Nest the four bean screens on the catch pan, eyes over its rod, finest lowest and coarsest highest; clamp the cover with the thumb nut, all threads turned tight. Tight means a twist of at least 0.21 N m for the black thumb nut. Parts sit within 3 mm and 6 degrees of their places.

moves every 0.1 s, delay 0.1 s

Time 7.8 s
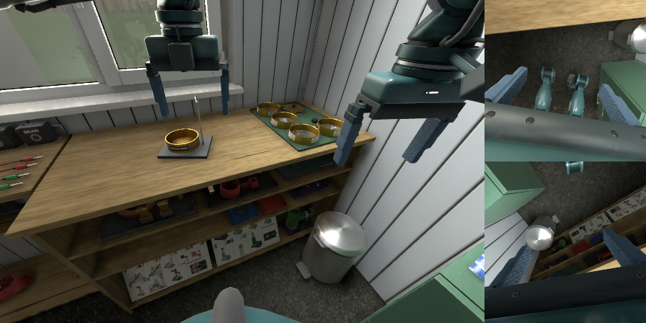C537 R553545312500600499400500496110e614502270 L475537341499600500600501505110e419495293 E497537

hold
R500499500 L500499500
R500495500e500495500 L500495500e500495500
R500489500e500488500 L500489500e500489500
R500484500e500483500 L500483500e500483500
R500480500e500480500 L500480500e500480500
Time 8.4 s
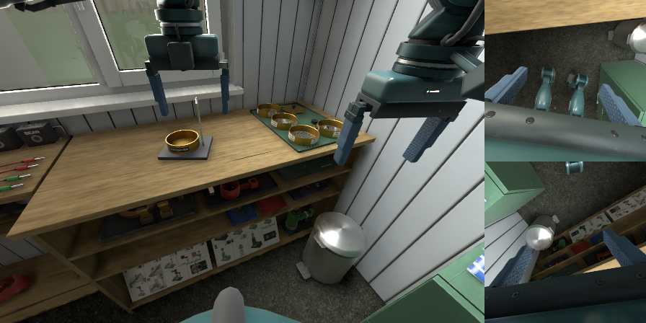C537 R553545312500600499400500496110e614502270 L475537341499600500600501505110e419495292 E497537

R500475500e499478500 L500476500e501478500
R500474500e499478500 L500474500e501478500
R500477500e500479500 L500477500e501478500
R500478500e500479500 L500478500e501478500
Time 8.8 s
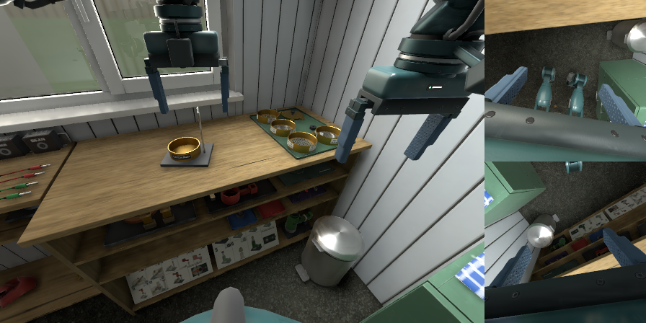C537 R553543312500600499400500496110e614502270 L475535342499600500600501505110e420494292 E497537

R500480500e500479500 L500480500e500479500
R500480500e500479500 L500480500e500479500
R500479500e500479500 L500480500e500480500
R500480500e500480500 L500480500e500480500
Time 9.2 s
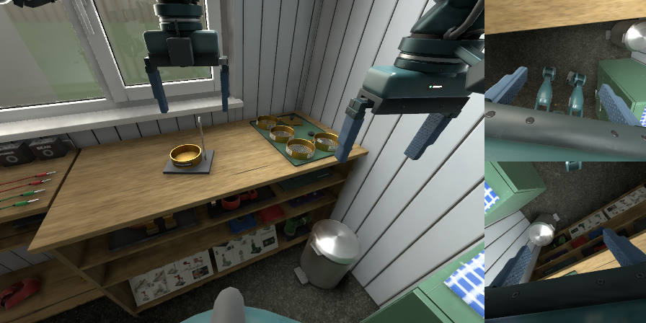C537 R553543312500600499400500496110e614502270 L475535342499600500600501505110e420494292 E497537

R500480500e500480500 L500479500e500480500
R500481500e500480500 L500480500e500480500
R500480500e500480500 L500480500e500480500
R500481500e500480500 L500481500e500480500
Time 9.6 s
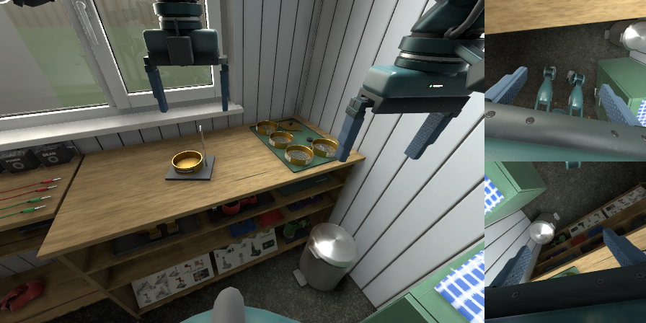C537 R553543312500600499400500496110e614502270 L475535342499600500600501505110e420494292 E497537

R500480500e500480500 L500481500e500480500
R500480500e500480500 L500481500e500480500
R500480500e500480500 L500480500e500480500
R500480500e500480500 L500479500e500480500
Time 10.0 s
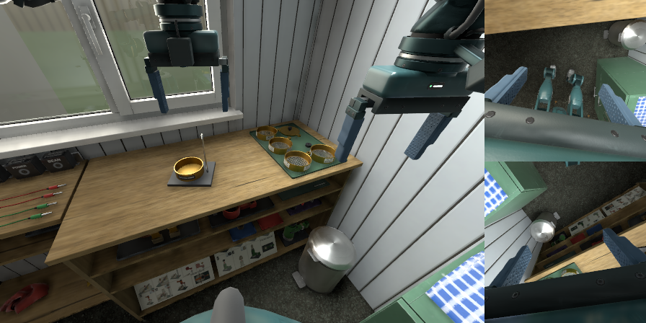C537 R553543312500600499400500496110e614501270 L475535342499600500600501505110e420494292 E497537

R500480500e500480500 L500480500e500480500
R500480500e500480500 L500481500e500480500
R500482500e500481500 L500482500e499481500
R500485500e501482500 L500485500e498482501
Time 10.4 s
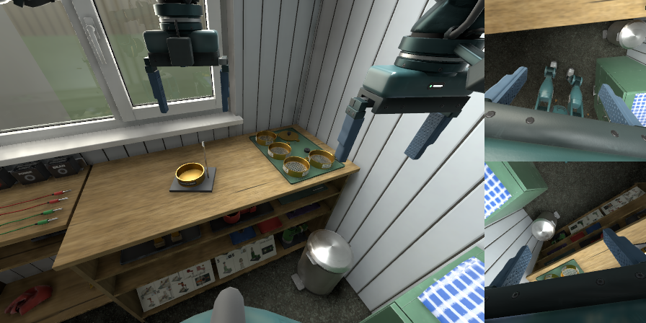C537 R553543312500600499400500496110e614501270 L475535342499600500600501505110e420494292 E497537

R500490500e501486501 L500490500e498486501
hold
hold
hold
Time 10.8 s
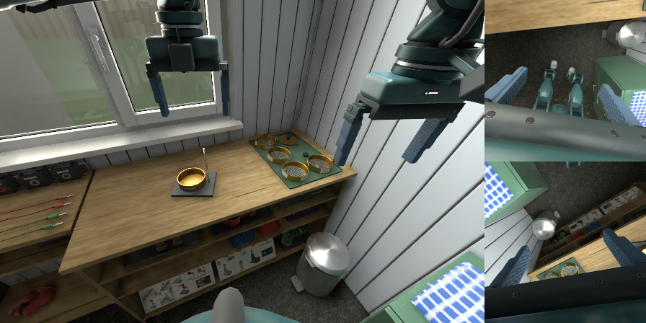C537 R553545312500600499400500496110e614502270 L475537341499600500600501504110e419495293 E497537

hold
hold
hold
B506497505
B516492514
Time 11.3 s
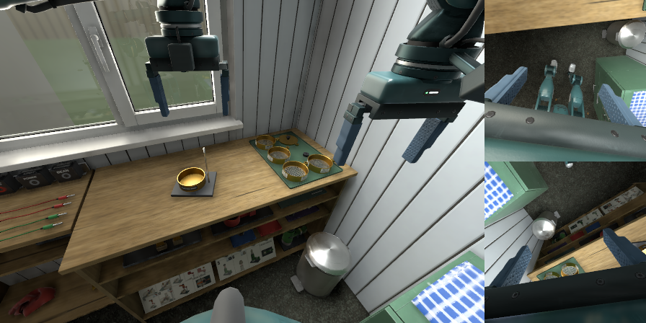C537 R553545312500600499400500496110e614502270 L475537342499600500600501505110e419495293 E497537

B529485525
B540480534
B548476542
B553475546
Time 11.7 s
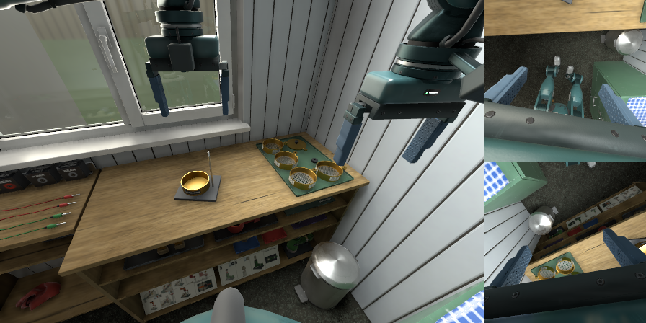C537 R553545312500600500400500496110e614502271 L475537342499600500600501505110e419495293 E497537

B555474548
B555474547
B550476544
B543479538
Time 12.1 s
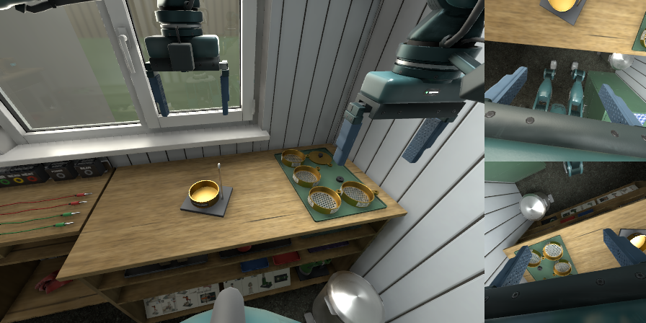C537 R553545312500600499400500496110e614502270 L475537342499600500600501505110e419495292 E497537

B533484529
B521489519
B509495509
hold
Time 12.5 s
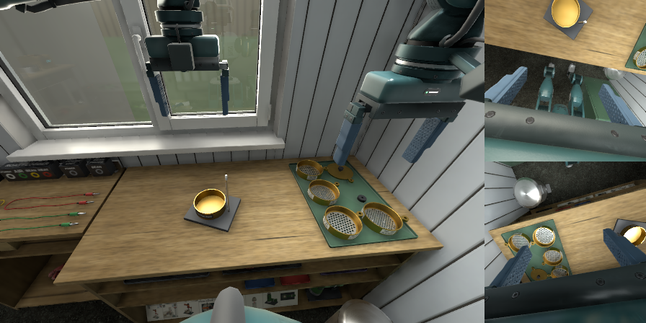C537 R553545312500600499400500496110e614502269 L475537341499600499600501505110e419495292 E497537

B500500500
B501499501
B503499502
B504498503
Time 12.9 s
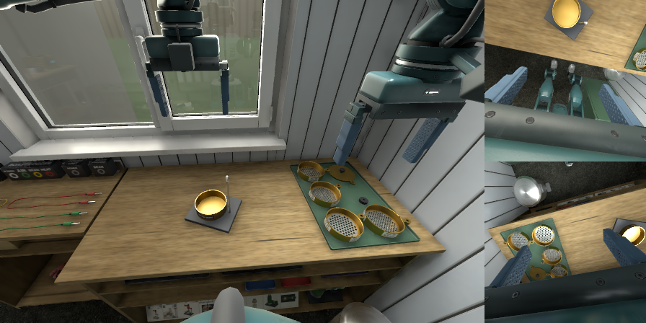C537 R553545312500600499400500496110e614502270 L475537342499600500600501504110e419495293 E497537

B505497504
B506497505
B506497506
B507497506
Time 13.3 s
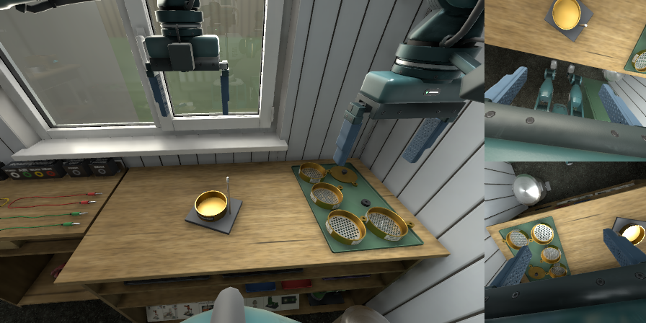C537 R553545312500600499400500496110e614502270 L475537342499600500600501505110e419495293 E497537

B507496506
B508496506
B508496507
B508495508
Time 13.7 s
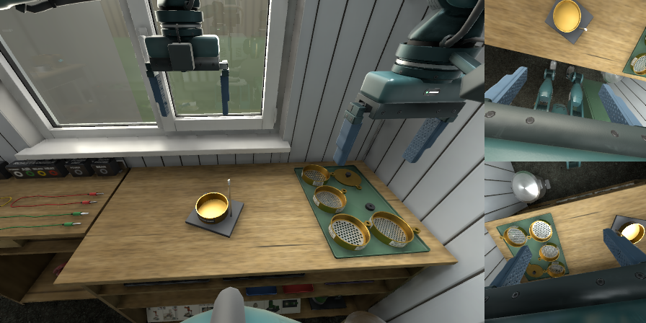C537 R553545312500600499400500496110e614502270 L475537342499600500600501505110e419495293 E497537

B509495508
B509495508
B509495508
B509495509
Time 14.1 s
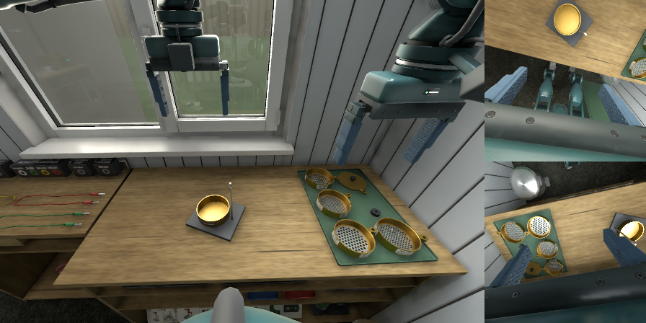C537 R553545312500600499400500496110e614502270 L475537342499600500600501505110e419495293 E497537

B510495509
B510495508
B510495508
B509495508
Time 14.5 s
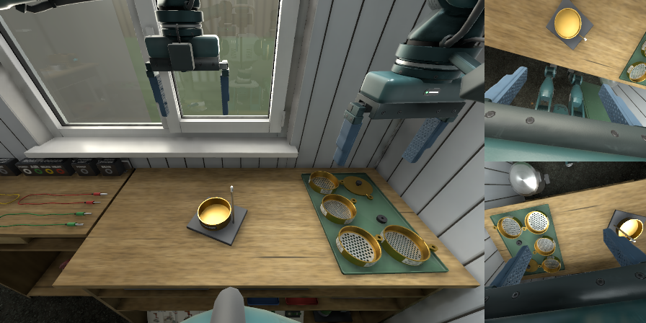C537 R553545312500600499400500496110e614502271 L475537342499600500600501505110e419495293 E497537

B509495508
B509496508
B509496508
B508496507
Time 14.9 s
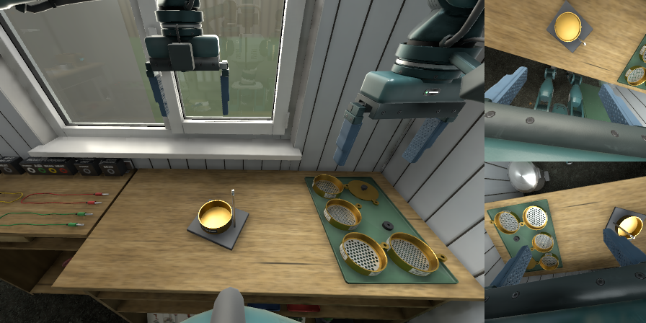C537 R553545312500600499400500496110e614502270 L475537342499600500600501505110e419495293 E497537

B507496507
B507496506
B507496506
L500500500 B506497505
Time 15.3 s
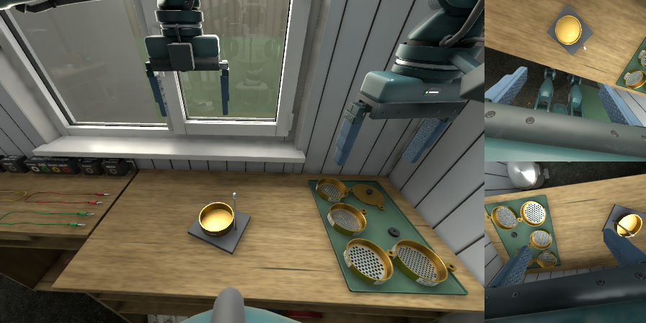C537 R553545312500600499400500496110e614502271 L475537342499600500600501505110e419495293 E497537

B505498505
B504498504
B503498503
B503498502
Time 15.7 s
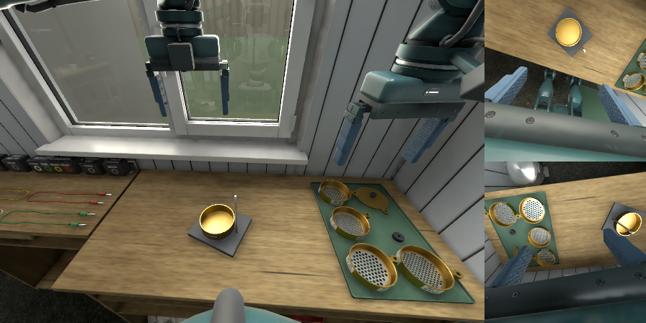C537 R553545312500600499400500496110e614502270 L475537341499600500600501505110e419495293 E497537

hold
B501499501
hold
hold
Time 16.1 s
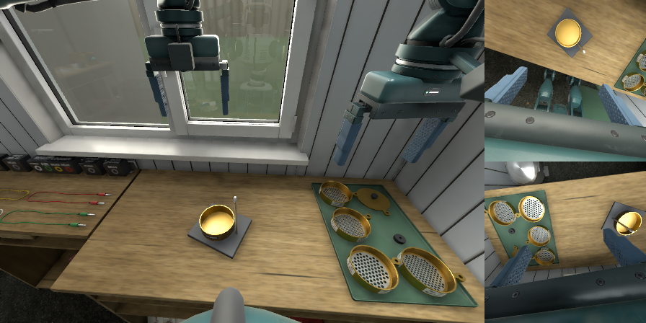C537 R553545312500600499400500496110e614502270 L475537341499600500600501505110e419495292 E497537

hold
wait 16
E494503
E474513
E443527
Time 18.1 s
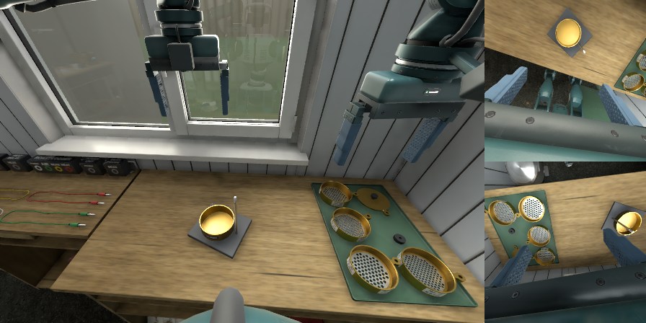C537 R553545312500600499400500496110e614502271 L474537341499600500600501505110e419495292 E496538

E417540
E407545
E419539
E448525
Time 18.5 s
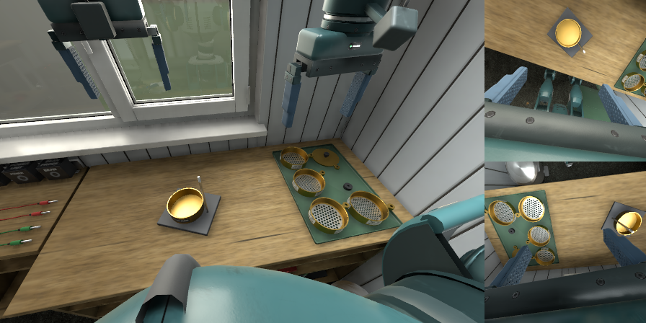C545 R527542326500600499406500467110e597500304 L444534332499600500594501533110e405492269 E480546

hold
hold
hold
hold
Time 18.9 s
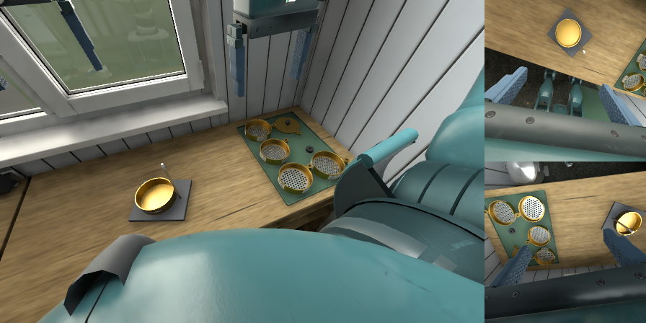C550 R510541331500600500413500451110e583498322 L427533322499600499587501550110e400491253 E470550

hold
hold
R505512507499510499460 L492500489
R511524514497520499460 L483500477
R513531517496527499460 L476500468
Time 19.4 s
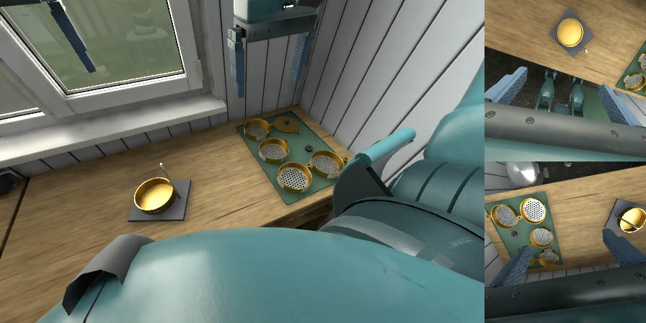C550 R511544333501600498409500459103e583499322 L424533318499600500587501550110e398491251 E469551

R514532518496532499460e512516501 L472500462
R513532518495534500460 L470500459
R512530517495535501460e512523502 L470500458e478505458
R511528516495534501460e512525502 L470500459e481507457
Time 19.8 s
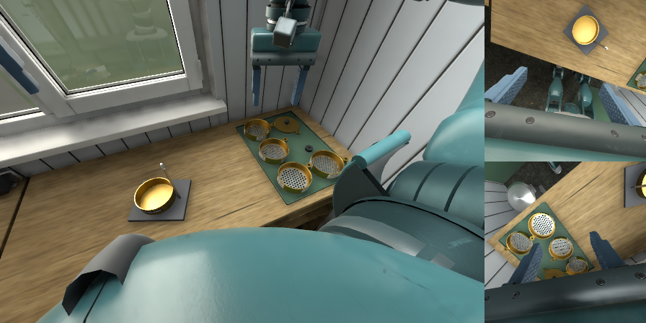C550 R517558341499600491400500506067e588506323 L412533302499600500587500550110e387493236 E469551

R511527515495534501463e513526501 L471500459e482511458
R510526515496534502500 L470500459e484514459
R509525515496534503500 L470500459e487516460
R509524515496534503500e514523494 L470500458e489518461
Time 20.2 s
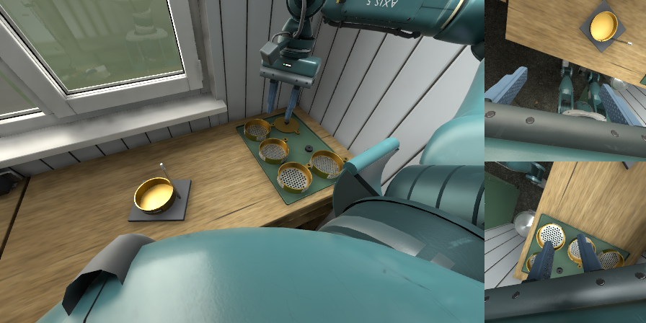C550 R522570347491599486416500554031e594517323 L399533285500600500587500550110e379497217 E469551

R509524515497534503500 L470500459e491520462
R508524516497535504500 L471500461e493521465
R508524516498535505500 L474500464e495521470
R508523516498534505500 L479499472e498515477
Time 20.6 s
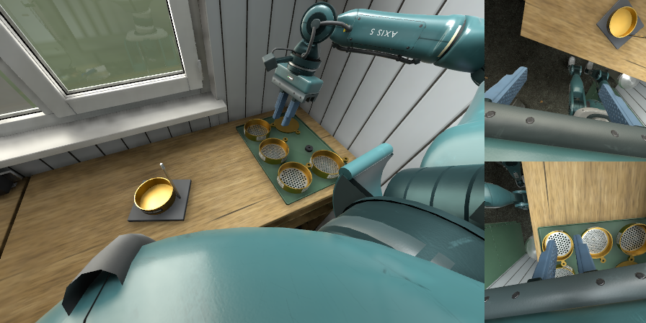C550 R526580354479597489454500589026e600526320 L386533267500600500587500550110e374506200 E469551

R508523516499534505500 L486500481
R509524517499534505500 L493500491
R510524517500534505500
R510524518501534505500
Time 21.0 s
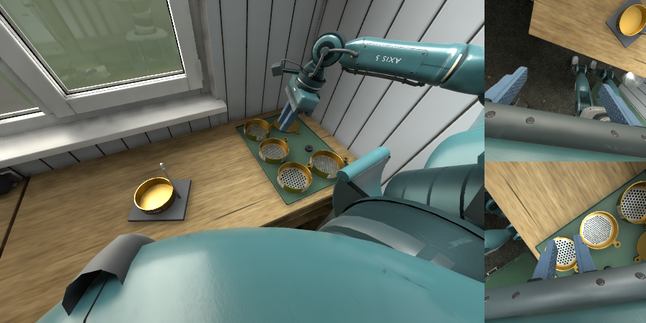C550 R530591361469595501504500600026e605532315 L381533260500600500587500550110e374511193 E469551

R510524518501535505500 L500500500
R511525518502535505500
R512525519503534505500
R512526519503534505500
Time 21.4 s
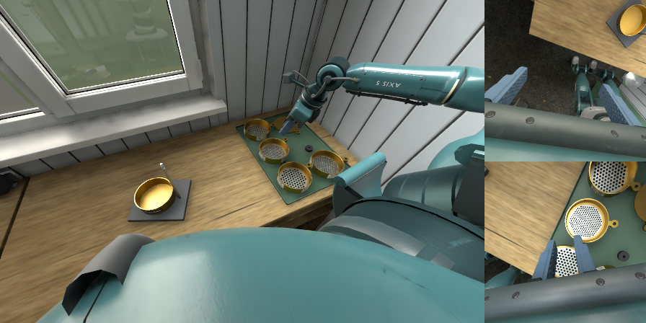C550 R534602368468593520553500585026e608537311 L381533260500600499587501550110e374511193 E469551

R513527520503534504500
R514530521504535503500
R516531522504535503500
R518533522504534503500e487503516 Le500500499
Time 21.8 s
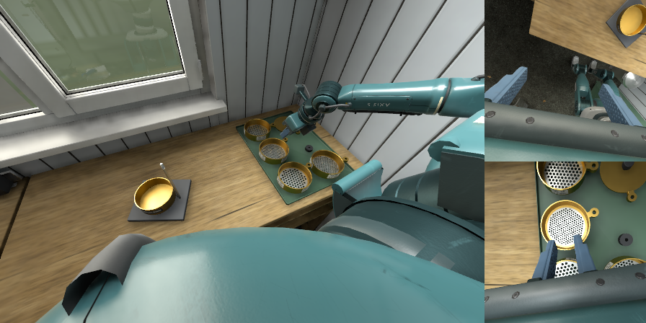C550 R540614377479589539588500548026e607537312 L381533260500600499587501550110e374511193 E469551

R518533522504531502500e484505518
R515530518503522501500e484506517
R510521514502512500500
R506511507
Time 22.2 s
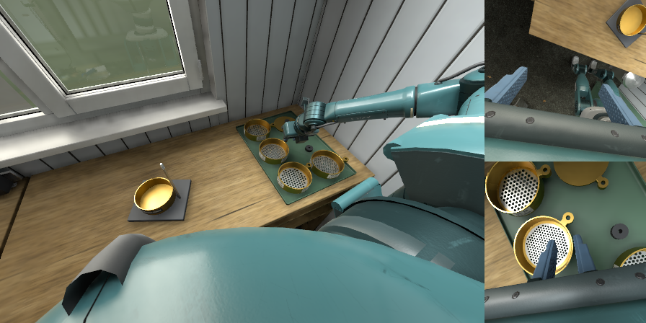C550 R548627386494587549599500512026e601539319 L381533260500600499587501550110e374511193 E469551

R502503502
hold
hold
R500512501
R500524501
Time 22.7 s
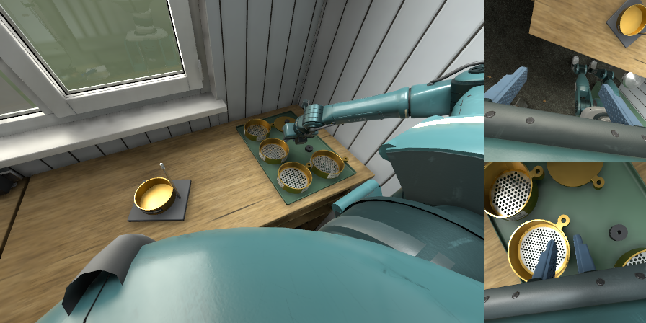C550 R549629387495587550600500510026e600539321 L381533260500600499587501550110e374511193 E469551

R501528501
R500525501
R500520501
R500515500
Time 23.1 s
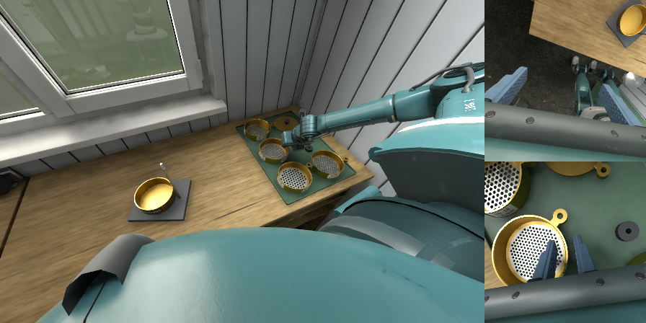C550 R549639387495587550600500510026e595542325 L381533260500600499587501550110e374511193 E469551

R500508500
hold
hold
R500499500500500500474
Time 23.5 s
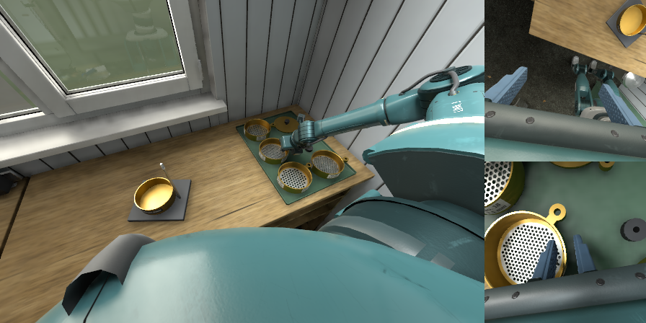C550 R549643387495587550600500510026e594544326 L381533260500600499587501550110e374511193 E469551

hold
R500500500
hold
hold
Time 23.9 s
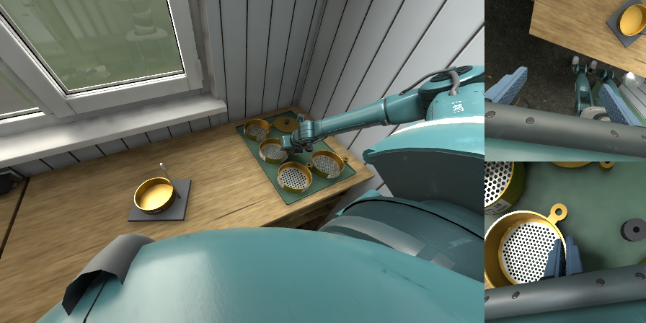C550 R549643387495587550600500510005e594544326 L381533260500600499587501550110e374511193 E469551

hold
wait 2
R492491497500501501500
R482481493500502501500
R467476489500504500500
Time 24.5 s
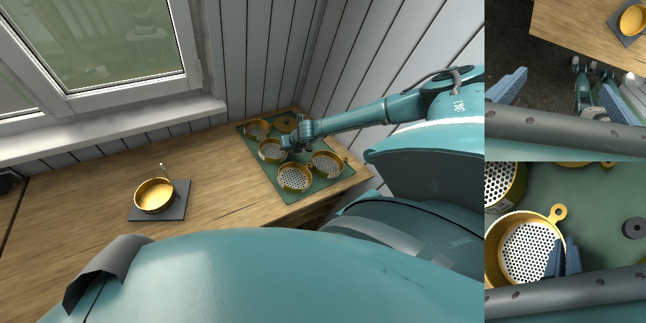C550 R546641386496587550600500509004e594544326 L381533260500600499587501550110e374511193 E469551

R457477484500506500500
R452478482500507500500
R452479482500508501500
R452479482500508501500
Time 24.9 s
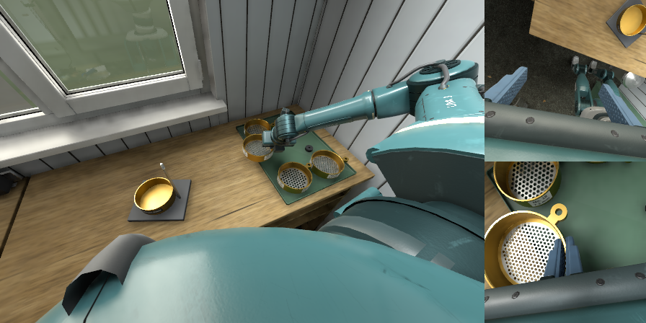C550 R528631380501587550600499500004e589543330 L381533260500600499587501550110e374511193 E469551

R452479482500508500500e465499519
R452478482500509500500e460497519
R452478482500510501500e457498517
R453479482500510501500e454496515
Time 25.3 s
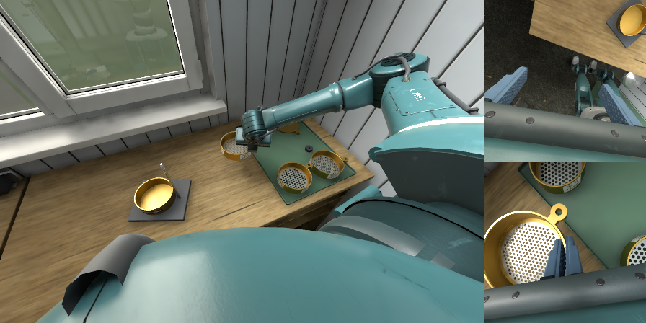C550 R508622373507586550599500486004e574543338 L381533260499600499587501550110e374511193 E469551

R453479482500510500500
R453478482499510500500
R452478481499510501500
R453479481500510501500
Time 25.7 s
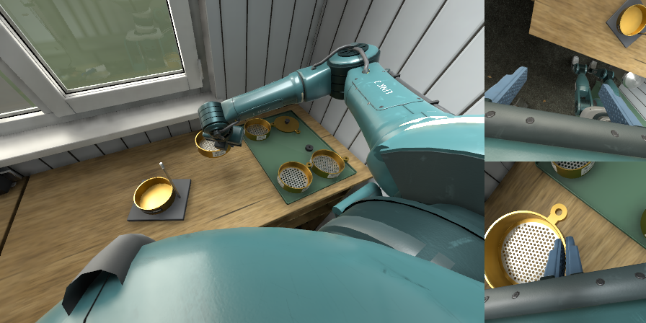C550 R487612365515587547596499471004e552541344 L381532260500600499587501550110e374510193 E469551

R453480481501510500500
R453480480501509500500
R453481478500509501500
R453481476500509501500
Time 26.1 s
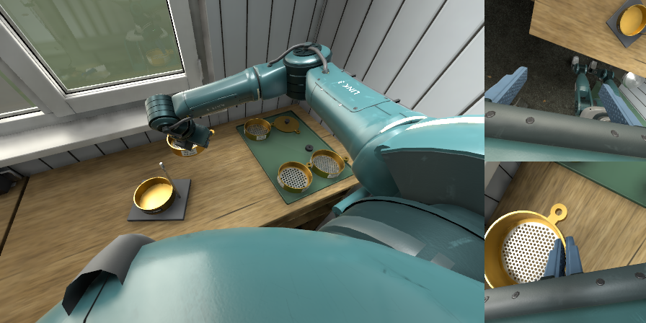C550 R467604357522586545590499457004e530541343 L381532260499600499587501550110e374510193 E469551

R454483474500508501500
R456485471501507501500e452492478
R458488467501507501500e452485474
R463492462500507501500e456489472
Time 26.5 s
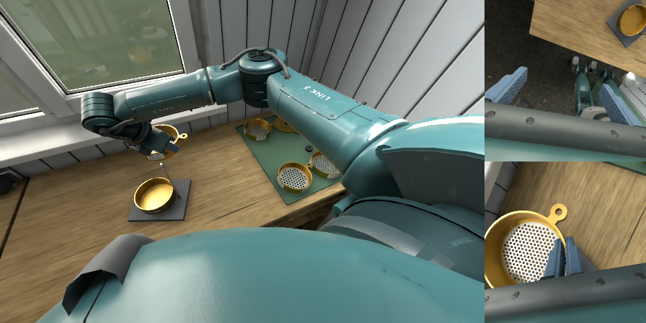C550 R447598345527587542584500446004e508540335 L381533260499600499587501550110e374511193 E469551

R469496460500506501500
R479499467
R488502475
R494501487500500500500
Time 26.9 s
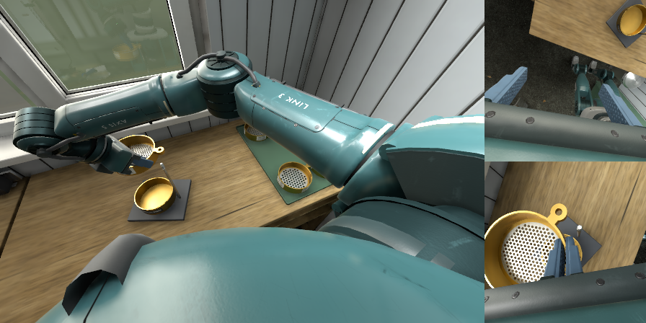C550 R435596330529587540580500440004e492538324 L381533260500600499587501550110e374510193 E469551

hold
hold
hold
R503500496
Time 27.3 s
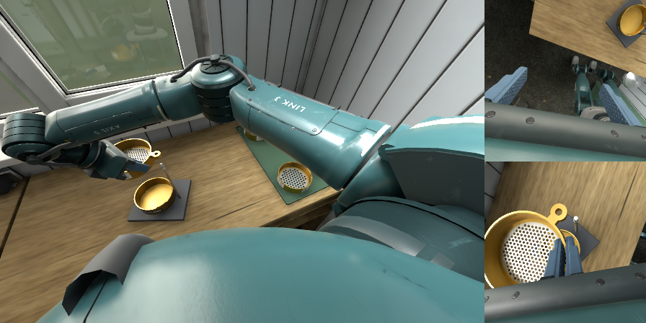C550 R434597328530587540580500440004e490538322 L381533260500600499587501550110e374510193 E469551

R506501491500501500500e502496502
R506502490e500493501
R505502492e500495501
R503503494e499499500
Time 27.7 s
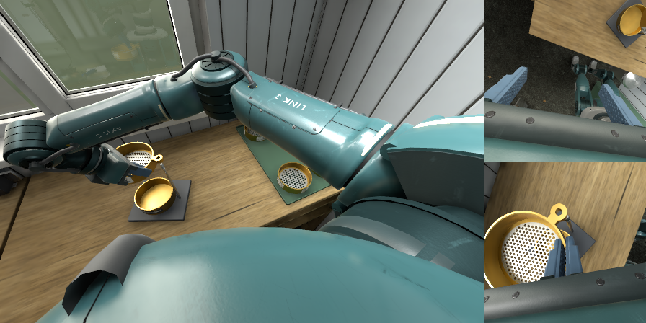C550 R436598325530587540580500440004e490537323 L381533260500600499587501550110e374511193 E469551

R502503497
R501503498
R501503499
R500503500
